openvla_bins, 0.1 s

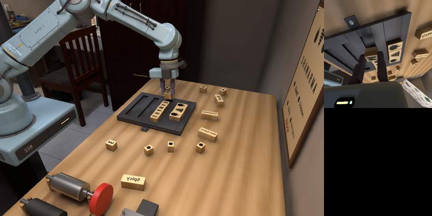R 36 -64 801, 9 93 37, 91 8 -41, 27. Base. Camera 449, -1 -84 -54

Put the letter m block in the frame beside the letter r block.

128 131 129 130 128 126 67 128 128 128
